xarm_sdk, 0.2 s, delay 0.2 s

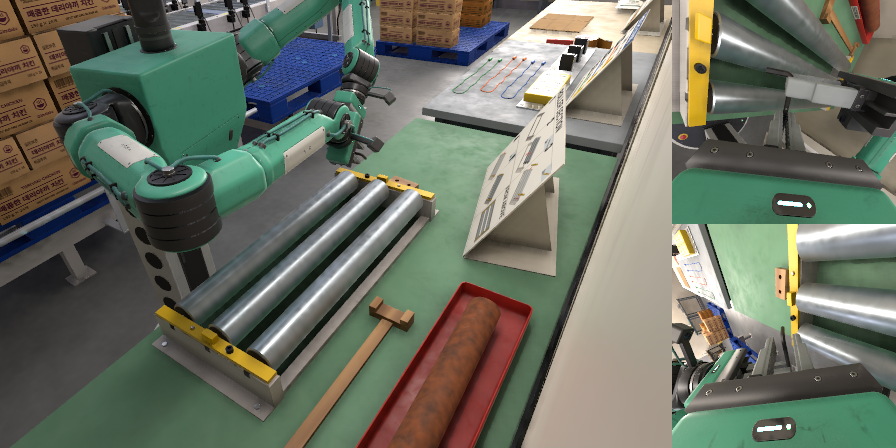R 487 97 1020, 0 70 -71, -1 -71 -70, 25. L 437 108 1023, -1 -70 -71, -1 -71 70, 6. Base. Camera 856 -779 1517, -36 72 -59, 91 41 -6
right.set_servo_cartesian([487.3, 97.1, 1020.0, -135.2, 0.6, -0.5])
right.set_gripper_position(197)
left.set_servo_cartesian([436.8, 107.8, 1022.6, 135.2, 0.2, -0.8])
left.set_gripper_position(44)
base.move(0.0, 0.0, 0.0)

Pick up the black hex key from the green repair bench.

right.set_servo_cartesian([487.5, 102.7, 1014.3, -135.2, 0.5, -0.6])
left.set_servo_cartesian([436.1, 107.7, 1022.7, 135.2, 0.2, -0.8])
left.set_gripper_position(0)
base.move(-0.2, 0.0, 0.0)
